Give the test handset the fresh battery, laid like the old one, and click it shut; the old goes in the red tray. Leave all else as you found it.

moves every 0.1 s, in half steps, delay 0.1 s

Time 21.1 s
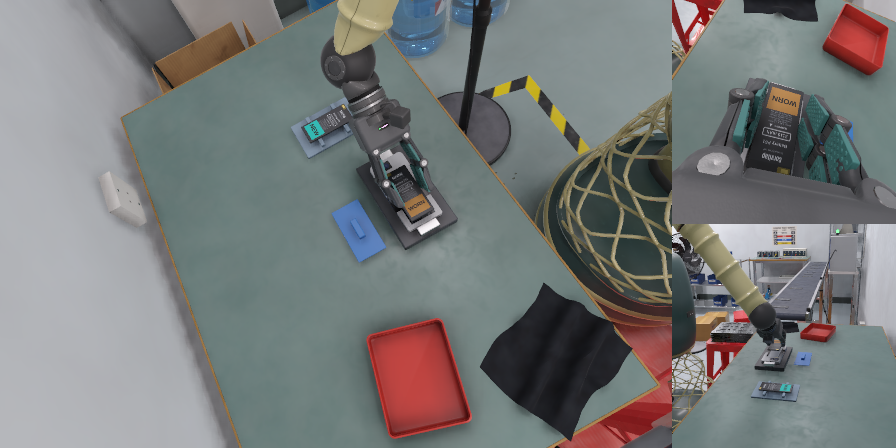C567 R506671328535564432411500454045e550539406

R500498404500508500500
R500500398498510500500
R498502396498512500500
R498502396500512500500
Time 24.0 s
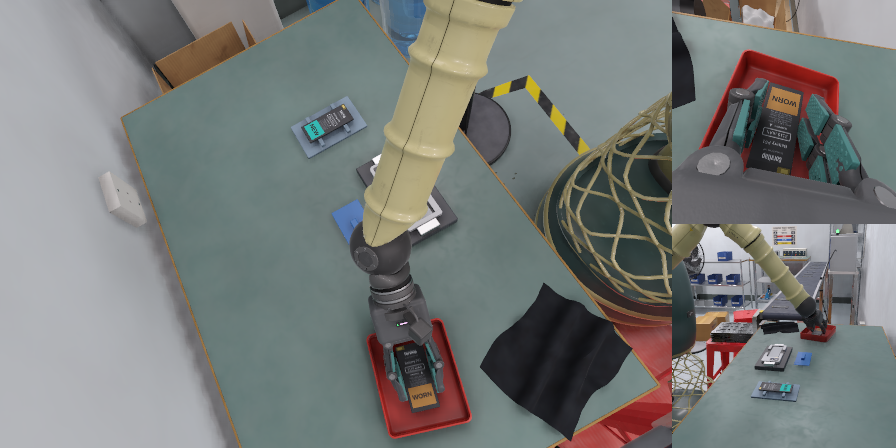C567 R504683252518564425403500477045e543556359

R502504498
hold
hold
R502502500500500500515
hold
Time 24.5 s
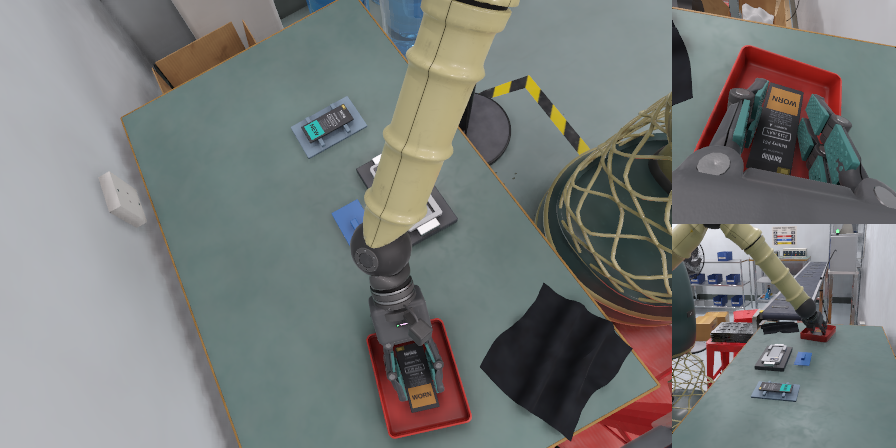C567 R504684252517564425403500477045e543557359

hold
R500500498
hold
R500494498
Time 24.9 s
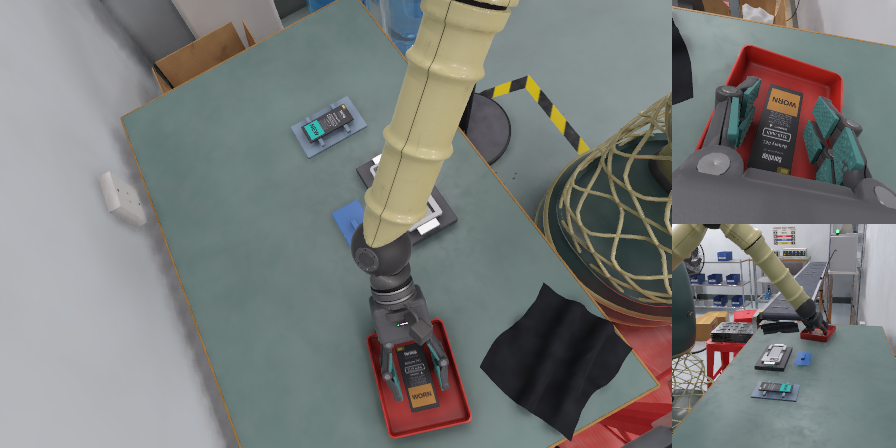C567 R504684252517564425403500477060e543557359

R500486498
R502470498
R500458500
R498446508500504498500e530462512
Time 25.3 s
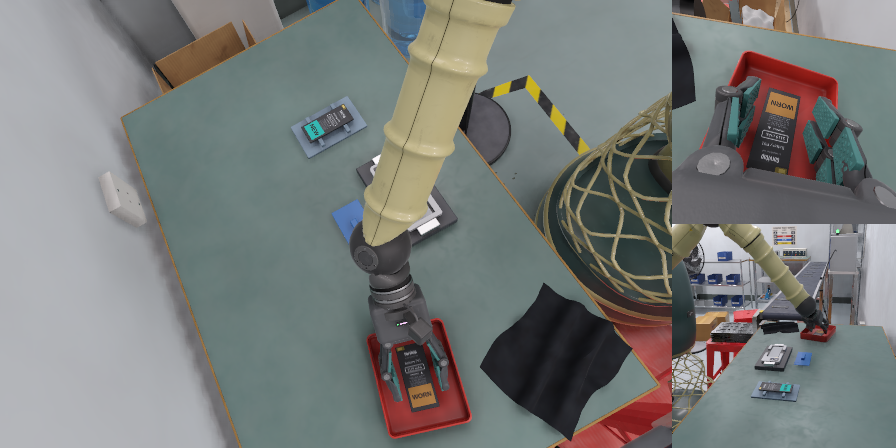C567 R504681252517564425403500477060e544555359

R494444522500510494500
R484460554502524486500
R470482590502540476500
R462492610500548474500e496472594
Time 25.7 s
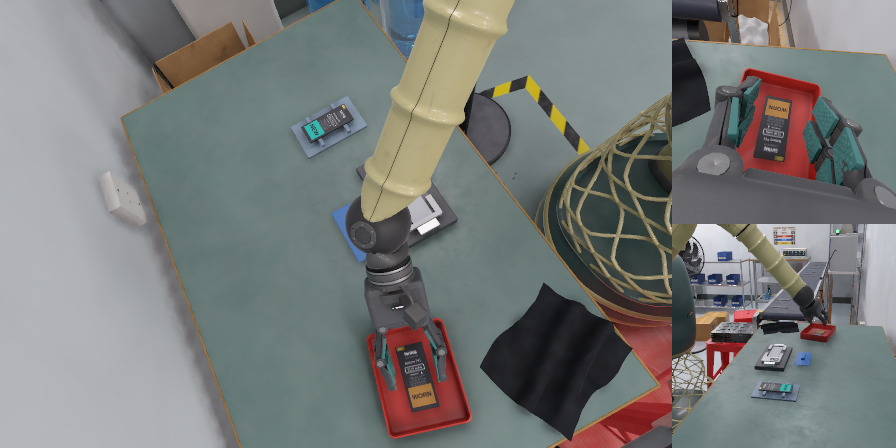C567 R502670258514564424401505487060e550547364

R464496612498548478500e496476598
R466498610500546482500
R466500614500546486500
R464502614500544490500e498490616
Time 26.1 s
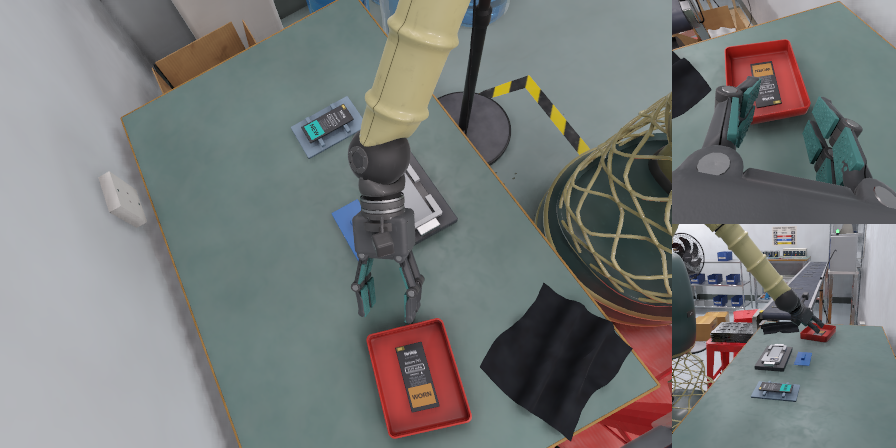C567 R494669282497562422405522521060e550541384

R466504614500540494500e502494606
R466504614504536500500e512490590
R464502614506534502500e524482562
R464502614508530504500e534472526
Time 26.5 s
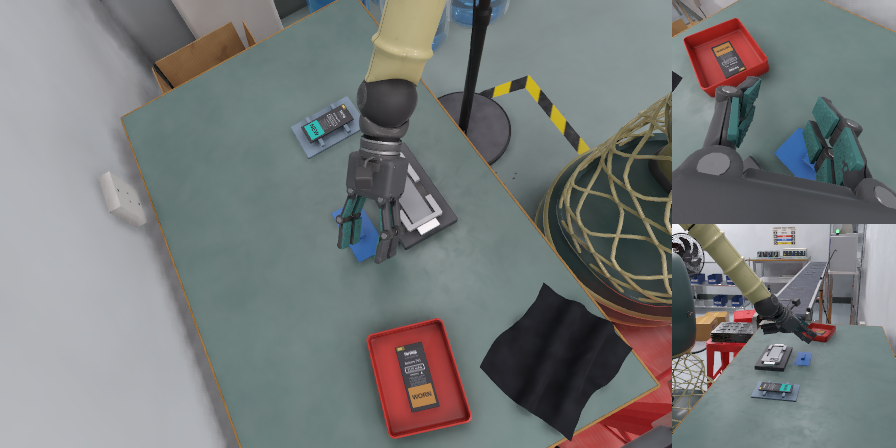C567 R486669307476563426417527549060e550539406

R464504610510528506500e540468498
R464502612512528508500e540468478
R464502614512528510500e536470468
R464502614512526512500e530476458
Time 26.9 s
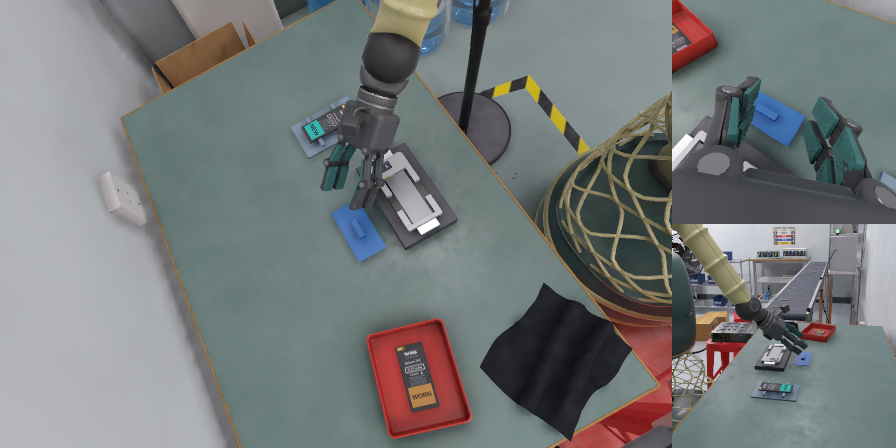C567 R479669328461565435427522565060e559533408

R464502616512526512500e526482452
R466502614512524512500
R466500612512524514500
R470500596512522512500
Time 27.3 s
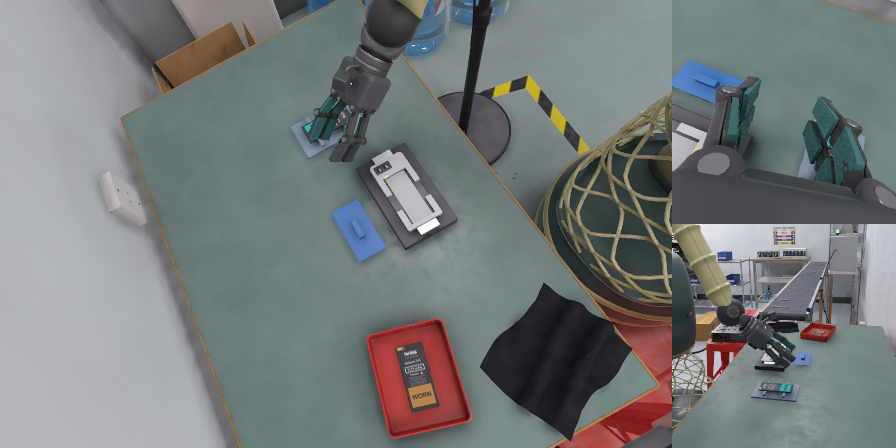C567 R471670357444566450441511580060e564528400

R476500576510518510500
R484500552508512508500
R490498530506508506500
R494498512
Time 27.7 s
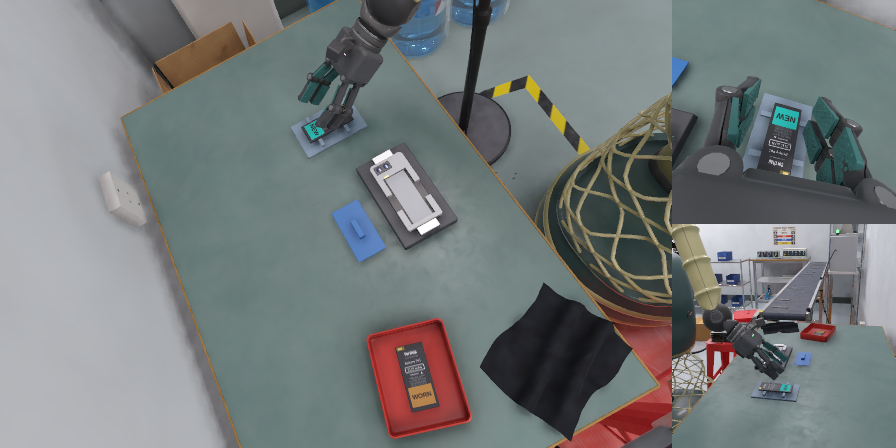C567 R466670374434565462452502588060e565528392

R498500502
R500500500
hold
hold
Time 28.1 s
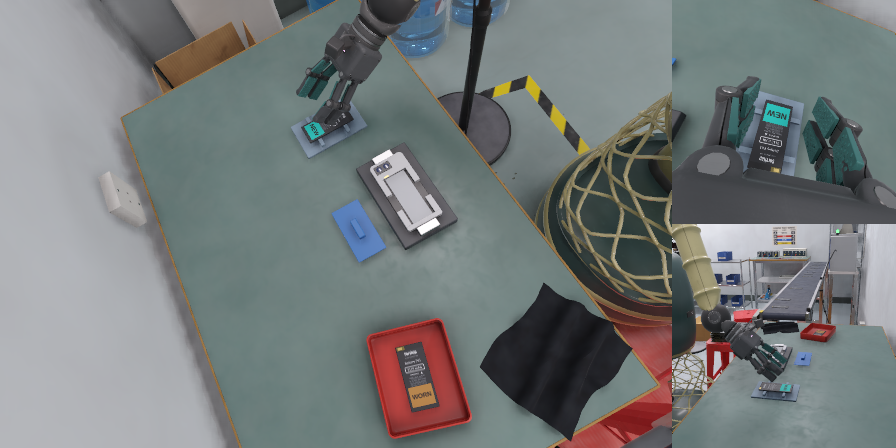C567 R465670376432564464453500589060e565529389

hold
R500506498
R502514498
R502524498
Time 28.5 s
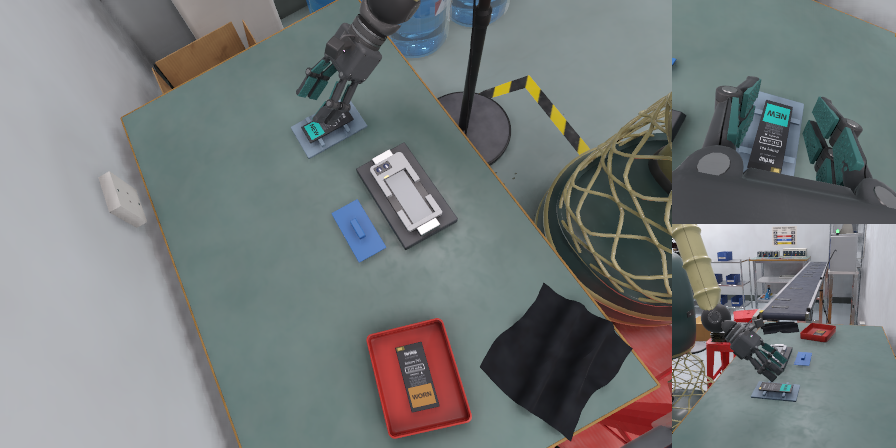C567 R465670376432564464453500589060e565529389

R502532500
R502536500
R502536498
R502530498
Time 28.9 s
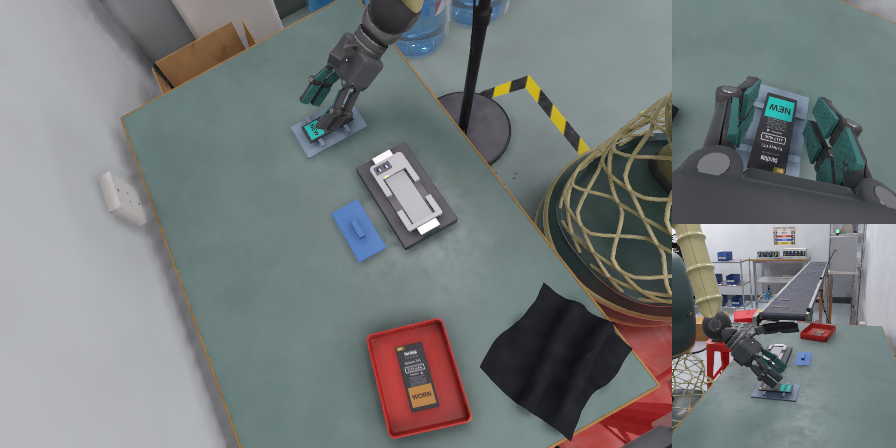C567 R466677376432564464453500588060e560532386

R502522498
R502512500
hold
hold
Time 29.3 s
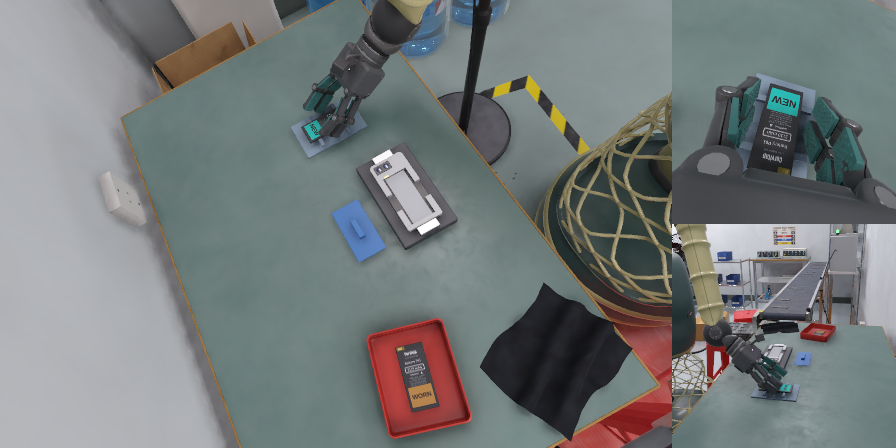C567 R466682376432564464453500588060e556536383

R502500498500498500480
hold
R500500498500500500500
hold
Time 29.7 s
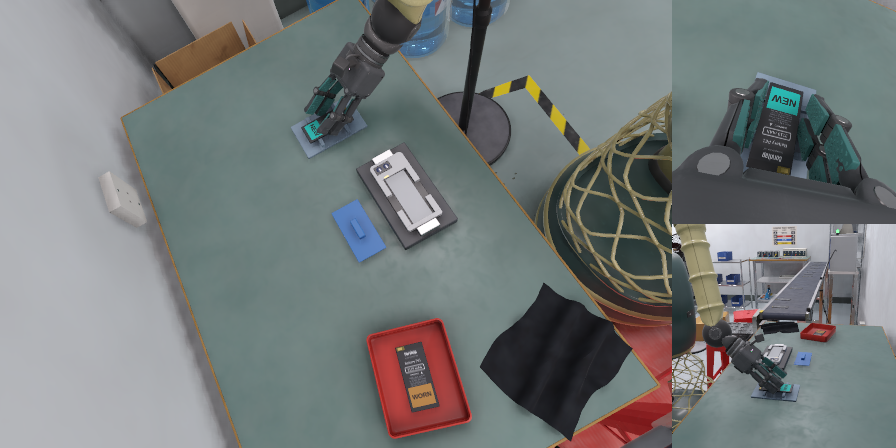C567 R466682376432564464453500588045e556536384

hold
R502500500500500500494
hold
hold
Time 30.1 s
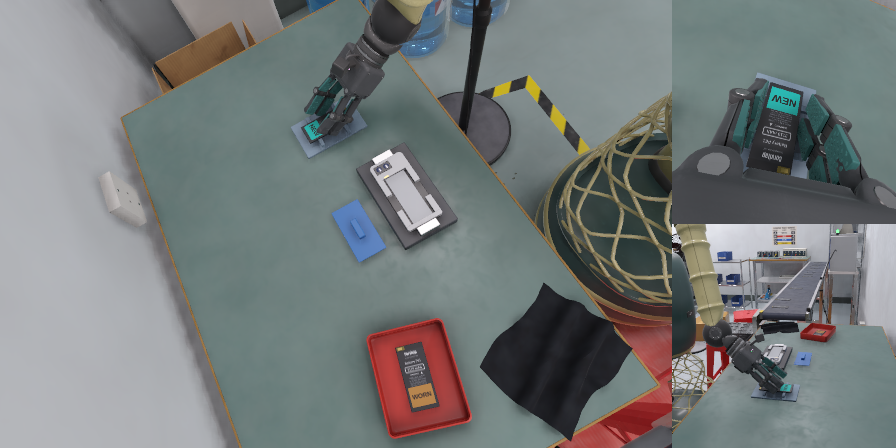C567 R466682376432564464453500588045e556536384

hold
R500494498
R500486498
R502472498
R502462498
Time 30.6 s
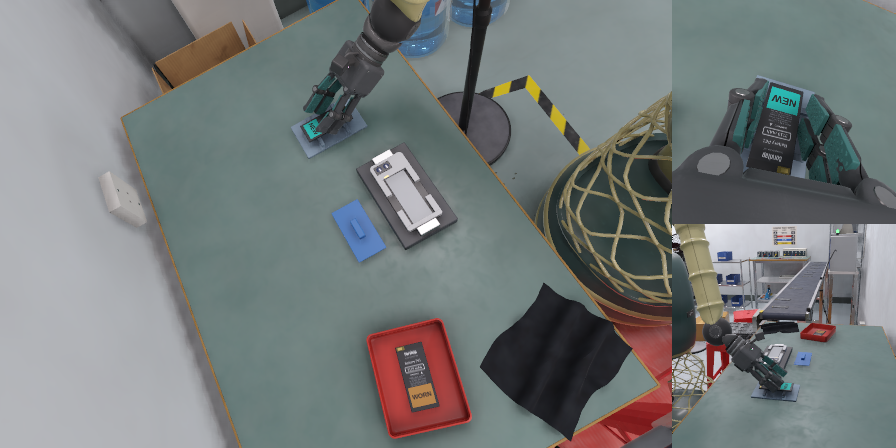C567 R466681376432564464453500588045e557535384

R506456488502494500500
R514458472504484502500
R528474446506468502500
R540492424508452504500
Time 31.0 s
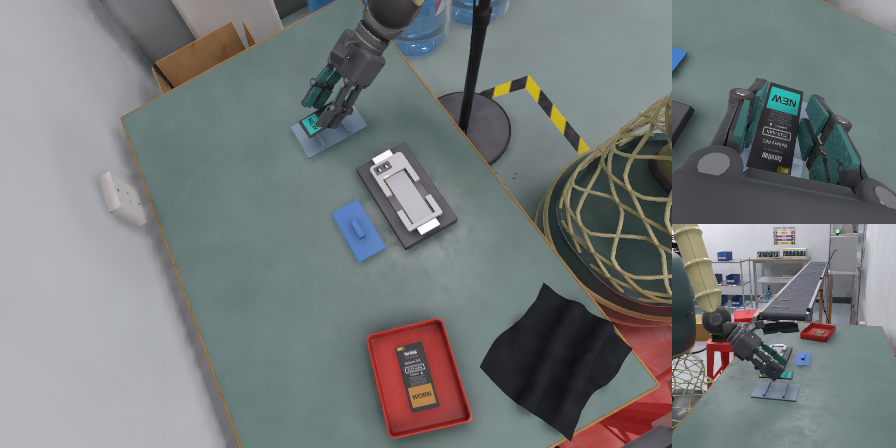C567 R468671372435564460446498584045e564529388

R546502420506444504500
R550504424504442502500
R552502432502442502500e482510560
R554502438500442502500e478514542
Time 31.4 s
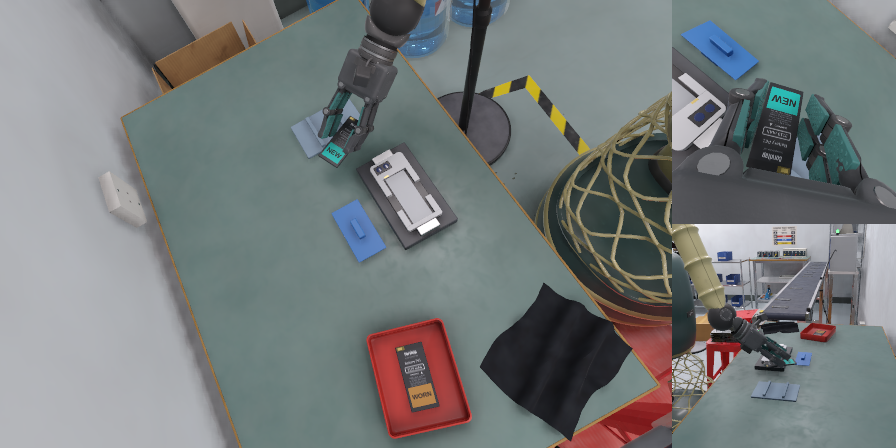C567 R478671356453565441418492556045e564528398

R556502440498442500500e476516524
R556502446498442498500e476516504
R552502450498442496500e476518484
R552500452498440496500e476518470
